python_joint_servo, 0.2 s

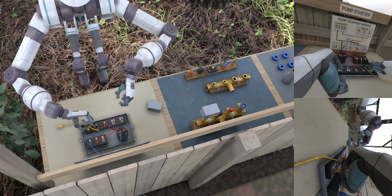R joints 93 41 -47 90 97 -53 -100, 906 -116 65, 75 30 -59, -35 93 3, 0, tips 25 44 134, 27 68 136, 9 56 80. L joints 100 54 -58 116 57 -57 85, 792 107 118, 12 -66 -75, -98 -17 0, 13, tips 24 -35 133, 26 -82 135, 9 -54 93. Torso joints 273. Base. Camera 1549 -34 1701, -41 18 -89, 29 96 6
right.servo_j([1.623, 0.718, -0.821, 1.572, 1.691, -0.926, -1.748])
right.gripper.move(0.000)
right.move_thumb(0.025, 0.044, 0.134)
right.move_index(0.027, 0.068, 0.136)
right.move_middle(0.009, 0.056, 0.080)
left.servo_j([1.740, 0.945, -1.010, 2.019, 0.990, -0.990, 1.475])
left.gripper.move(0.013)
left.move_thumb(0.024, -0.035, 0.133)
left.move_index(0.026, -0.082, 0.135)
left.move_middle(0.009, -0.054, 0.093)
torso.move(0.273)
base.move(0.000, 0.000, 0.000)

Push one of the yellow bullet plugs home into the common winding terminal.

right.servo_j([1.614, 0.716, -0.820, 1.564, 1.693, -0.924, -1.762])
right.move_thumb(0.029, 0.070, 0.118)
right.move_index(0.033, 0.043, 0.118)
right.move_middle(0.009, 0.056, 0.079)
left.servo_j([1.740, 0.943, -1.011, 2.016, 0.990, -0.991, 1.474])
